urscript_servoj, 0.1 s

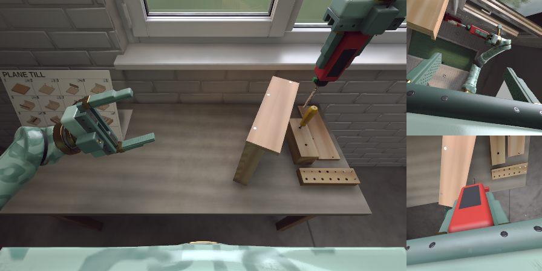R joints 110 51 -92 97 145 -124 -92, 465 -277 468, 0 0 -100, 3 -100 0, 42. L joints -1 48 -12 124 148 -49 32, 360 133 405, 25 -96 12, 14 16 98, 110. Torso joints 436. Base. Head 0 55. Camera 109 0 703, 57 0 -82, 0 -100 0
servoj([1.9281, 0.8874, -1.6074, 1.6968, 2.5346, -2.1605, -1.5987]) # right
rq_move(158) # right
servoj([-0.0099, 0.8415, -0.2047, 2.1683, 2.5754, -0.8561, 0.5658]) # left
rq_move(0) # left
set_torso([0.436])
set_base([0.000, 0.000, 0.0000])
set_head([-0.0001, 0.9599])

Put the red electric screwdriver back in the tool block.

servoj([1.7983, 0.9676, -1.5624, 1.6379, 2.4026, -2.1173, -1.7619]) # right
rq_move(182) # right
servoj([-0.0108, 0.8405, -0.2044, 2.1673, 2.5763, -0.8575, 0.5644]) # left
set_base([0.000, 0.000, -0.0001])
set_head([-0.0017, 0.9604])
